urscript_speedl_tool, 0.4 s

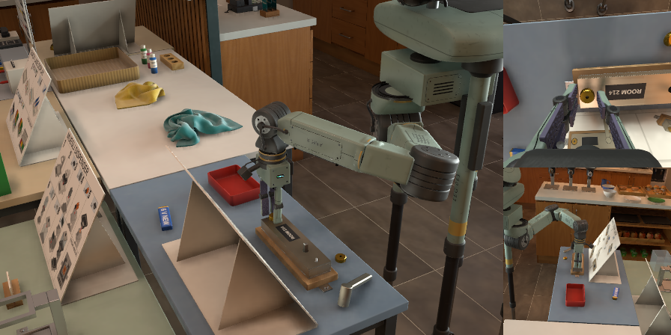R 24 752 1169, 0 100 0, 38 0 -92, 33. Base. Camera 1621, -2 47 88, 100 4 0

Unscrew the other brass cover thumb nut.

speedl(in_tool([0.000, 0.000, 0.000, -0.01, 0.01, 2.06]), a=5)
rq_move(185)
set_base([0.000, 0.000, 0.000])
